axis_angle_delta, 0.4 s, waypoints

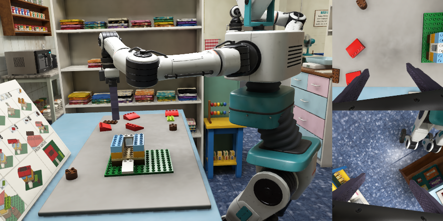R 341 -377 1080, 0 0 -100, 0 100 0, 128. L 437 404 958, -1 0 -100, -76 65 1, 108. Base. Camera -353 1082 1222, 61 -75 -25, -78 -62 -3

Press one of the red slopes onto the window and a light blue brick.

right position: 0.0 0.0 0.0; rotation: 0.80 0.59 -0.05 0.1
left position: 14.2 -6.4 -5.4; rotation: 0.11 -0.19 0.98 4.3
base: 0.0 0.0 0.0
